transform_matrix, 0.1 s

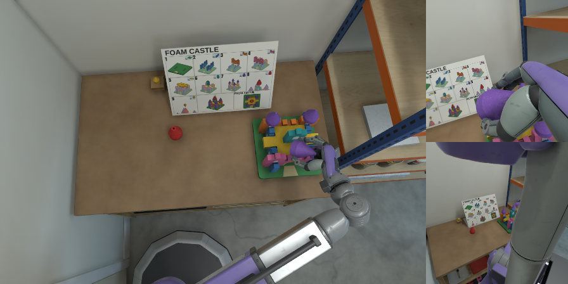R 306 -611 1149, 65 41 -63, 59 -80 9, 45, tips 15 16 122, 24 76 123, 6 75 123, -8 29 64, -17 31 56. Base. Camera 212 -282 2004, 25 -12 -96, -44 -90 0
matrix: 0.468 0.594 0.654 0.306 0.437 -0.799 0.414 -0.611 0.768 0.092 -0.634 1.149; gripper: 0.045; thumb: 0.015 0.016 0.122; index: 0.024 0.076 0.123; middle: 0.006 0.075 0.123; ring: -0.008 0.029 0.064; little: -0.017 0.031 0.056
base: 0.000 0.000 0.000

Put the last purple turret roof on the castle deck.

matrix: 0.596 0.569 0.566 0.312 0.451 -0.821 0.351 -0.608 0.664 0.046 -0.746 1.133; gripper: 0.030; thumb: 0.015 0.029 0.120; index: 0.023 0.072 0.123; middle: 0.006 0.066 0.121; ring: -0.008 0.029 0.063; little: -0.016 0.031 0.057
